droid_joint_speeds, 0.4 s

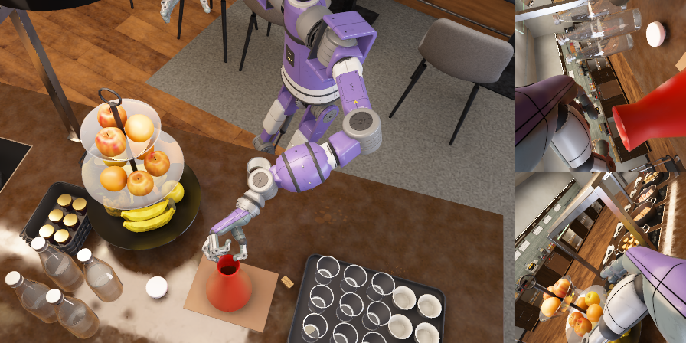R joints 105 39 -49 136 -124 90 -29, 405 -6 1420, 43 87 -25, 86 -47 -18, 96, tips 15 -12 123, 21 106 124, 4 106 125, -13 107 122. L joints 114 72 -120 85 10 -36 22, 580 577 1131, 38 84 -38, -92 40 -2, 20, tips 16 -23 106, 17 -71 107, 6 -44 74, -10 -40 66. Torso joints 522. Camera 754 954 2225, -29 -45 -85, -88 48 4

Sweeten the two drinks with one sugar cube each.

[0.00, 0.00, 0.00, 0.00, 0.00, 0.00, 0.00, 0.00, 0.000, 0.000, 0.000, 0.000, 0.000, 0.000, 0.000, 0.000, 0.000, 0.000, 0.000, 0.000, 0.24, 0.16, 0.01, 0.16, 0.53, -0.17, -0.34, 0.75, -0.001, 0.007, 0.000, 0.000, -0.007, 0.000, 0.000, 0.000, 0.000, 0.000, 0.000, 0.000, 0.000]
